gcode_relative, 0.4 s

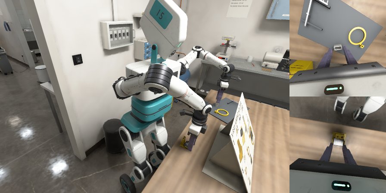R 395 -44 16, -1 -1 -100, -22 98 -1, 41. L 301 484 60, 0 0 -100, 45 -89 0, 48. Base. Camera 612 -618 640, -63 60 -50, 68 74 3

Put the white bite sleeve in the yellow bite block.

T1 G91 G1 X-0.5 Y-0.6 Z5.7 A0.0 B0.0 C0.0 S30.8
